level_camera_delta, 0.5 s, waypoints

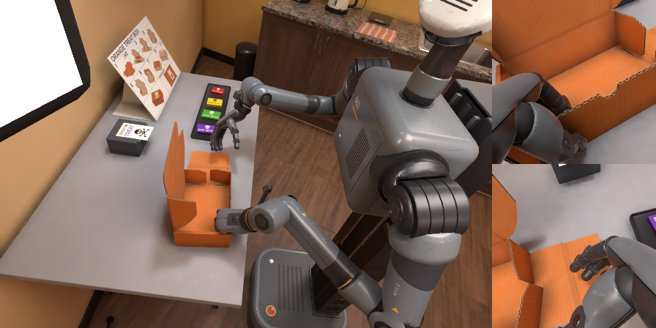R 12 700 737, 7 65 -76, -78 52 36, 81, tips 16 -2 124, 28 96 125, 6 96 125, -17 95 121. L 41 774 468, 5 95 32, 100 -4 -6, 0, tips 17 -38 123, 24 -51 123, 6 -50 123, -13 -49 121. Base. Camera 804, 9 73 68, 99 -12 0

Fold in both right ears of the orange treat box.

R456529471512466543502t500499500i500501500m500501500r500501500 L500510500499500499501t506464481i499517492m500509495r500504498
